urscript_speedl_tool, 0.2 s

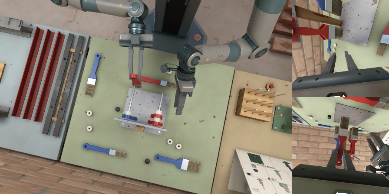R -50 964 186, -5 20 -98, 100 -5 -6, 22. L 130 1057 65, -8 71 -70, -8 69 72, 37. Base. Camera 1166, -1 99 11, 100 1 0

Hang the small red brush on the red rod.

speedl(in_tool([0.006, 0.213, 0.009, 0.28, 0.08, -0.03]), a=5) # right
rq_move(255) # right
speedl(in_tool([-0.010, -0.160, 0.216, -0.82, -0.19, 0.09]), a=5) # left
rq_move(181) # left
set_base([0.000, 0.000, 0.00])
